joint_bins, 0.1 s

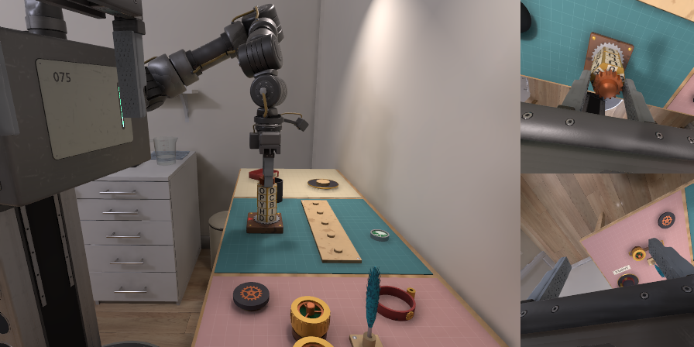R joints -26 141 50 117 -75 44 157, 421 -318 1125, 0 0 -100, 0 100 0, 110. L joints 121 24 -120 121 -61 16 21, 452 179 928, 0 0 -100, 30 -95 0, 46. Torso joints 653. Base. Camera 609 -506 1138, -24 93 -27, 97 25 1

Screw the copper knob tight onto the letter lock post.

128 128 128 128 128 128 128 255 126 129 130 128 126 128 169 107 128 128 128 128
